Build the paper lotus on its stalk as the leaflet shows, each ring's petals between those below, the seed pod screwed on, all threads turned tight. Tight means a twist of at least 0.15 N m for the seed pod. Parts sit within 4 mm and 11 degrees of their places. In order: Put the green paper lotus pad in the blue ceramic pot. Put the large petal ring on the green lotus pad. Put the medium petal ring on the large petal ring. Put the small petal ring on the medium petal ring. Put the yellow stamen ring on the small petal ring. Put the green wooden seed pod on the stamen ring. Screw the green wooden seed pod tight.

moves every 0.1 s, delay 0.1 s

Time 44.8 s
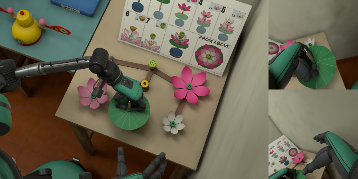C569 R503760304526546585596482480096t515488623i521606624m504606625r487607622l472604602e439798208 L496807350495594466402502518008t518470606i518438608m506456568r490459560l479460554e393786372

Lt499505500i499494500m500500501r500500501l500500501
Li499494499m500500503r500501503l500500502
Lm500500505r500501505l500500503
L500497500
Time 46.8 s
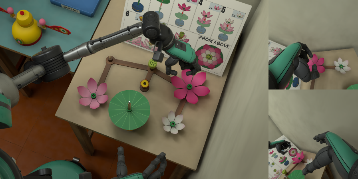C569 R503760304526546585596482480096t515488623i521606624m504606625r487607622l472604602e439798208 L539784372499595467400500501014t517474606i517432607m506456574r490460566l479461559e435767375

L525548512502492499500
L518552509502492499500
L511554506502493499500
L506552503502494499500
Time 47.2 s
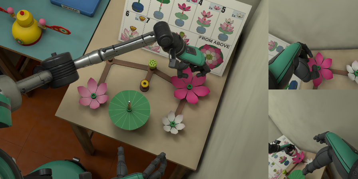C569 R503760304526546585596482480096t515488623i521606624m504606625r487607622l472604602e439798208 L549803377502595469400499491014t517474606i517432607m506456574r490460566l479461559e443766369

L502544501502496500500
L500531500501497500500
L500516499
L499507499
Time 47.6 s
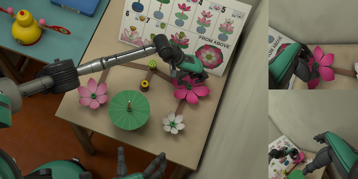C569 R503760304526546585596482480096t515488623i521606624m504606625r487607622l472604602e439798208 L550819377504595470401499486014t517474606i517432607m506456574r490460566l479461559e444769365

hold
hold
L500508501501500500500
L501517502
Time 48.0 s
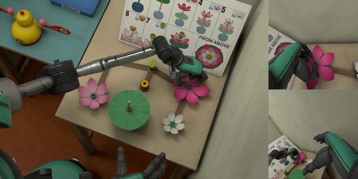C569 R503760304526546585596482480096t515488623i521606624m504606625r487607622l472604602e439798208 L550820377504596471401500485014t517474606i517432607m506456574r490460566l479461559e443770365

L501521501501500499500
L501517500
L500510499
L500503500
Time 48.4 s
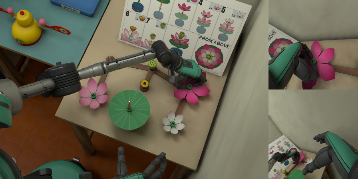C569 R503760304526546585596482480096t515488623i521606624m504606625r487607622l472604602e439798208 L550828378505596472401501486014t517474606i517432607m506456574r490460566l479461559e445770362

hold
Lt500497500i500502500
Lt500495500i500505500
hold
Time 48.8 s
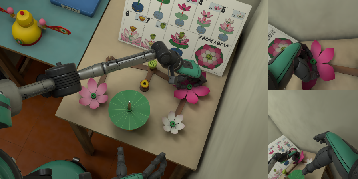C569 R503760304526546585596482480096t515488623i521606624m504606625r487607622l472604602e439798208 L550828378505596472401501485011t517471606i517434607m506456574r490460566l479461559e445770362

Lt500498500i500505500
Lt500503500i501505500
L500500500
Lt500501500i500500499r500500499
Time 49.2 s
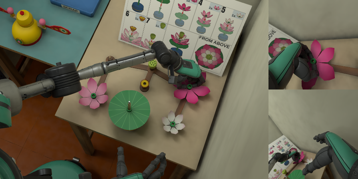C569 R503760304526546585596482480096t515488623i521606624m504606625r487607622l472604602e439798208 L550828378505596472401501485009t517471606i518439608m506456574r490460566l479461559e445770362

Lt500496499i500501499m500500499r500500498l500500499
Li500502499m500500497r500500497l500500497
Lr500500497
Lt500498499i500504499m500500497r500500497l501500497
